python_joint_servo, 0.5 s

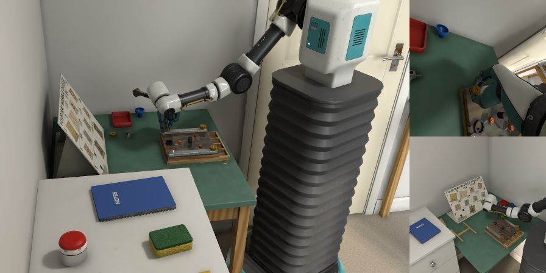R joints 29 12 54 -14 -112 138, 409 -417 63, 1 0 -100, -85 -53 -1, 18, tips 14 30 124, 24 63 125, 6 64 125, -10 43 56, -22 42 51. Torso joints 452. Base. Camera 1337 1000 978, -55 -68 -49, -80 60 6
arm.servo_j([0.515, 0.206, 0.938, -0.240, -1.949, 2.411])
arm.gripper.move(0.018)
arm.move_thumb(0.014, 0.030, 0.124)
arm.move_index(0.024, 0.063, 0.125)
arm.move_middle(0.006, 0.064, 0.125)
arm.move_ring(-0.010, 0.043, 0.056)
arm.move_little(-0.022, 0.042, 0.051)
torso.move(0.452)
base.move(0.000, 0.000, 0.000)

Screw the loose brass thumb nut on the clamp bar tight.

arm.servo_j([0.649, 0.241, 0.731, -0.064, -1.995, 2.714])
arm.gripper.move(0.003)
arm.move_thumb(0.019, 0.045, 0.120)
arm.move_index(0.023, 0.056, 0.123)
arm.move_middle(0.006, 0.057, 0.122)
